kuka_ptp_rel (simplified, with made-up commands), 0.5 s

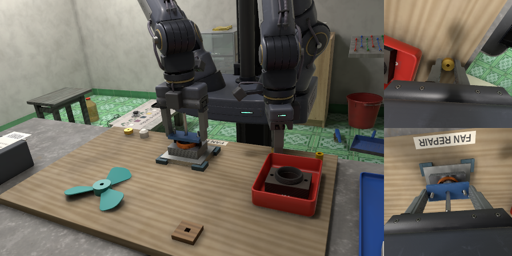R joints -20 47 12 93 -32 55 50, 459 -2 83, 0 1 -100, 0 100 1, 83. L joints -43 44 -52 120 26 31 87, 385 199 34, 0 0 -100, -94 -34 0, 25. Torso joints 541. Base. Camera 1042 335 386, -80 -44 -40, -44 89 -9

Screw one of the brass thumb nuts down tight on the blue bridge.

R: PTP_REL {A1 0.02, A2 0.05, A3 -0.04, A4 0.03, A5 -0.03, A6 -0.09, A7 0.00}
R: GRIP(95.8)
L: GRIP(13.2)
